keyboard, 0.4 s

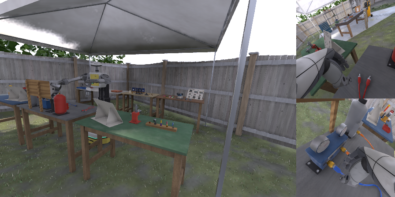R -1506 466 1976, 23 95 -19, -93 27 25, 25, tips 15 30 134, 25 70 135, 7 71 135, -11 45 67. L -930 363 1865, -16 98 -12, -58 0 81, 28, tips 15 -29 134, 25 -73 135, 7 -73 135, -11 -43 71. Base. Camera 586, 1 19 98, 100 -4 0

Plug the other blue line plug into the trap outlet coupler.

R> d33 r1 s7 k3 q12 j11 x1 middle -1 0 1 ring 0 0 1 L> x1
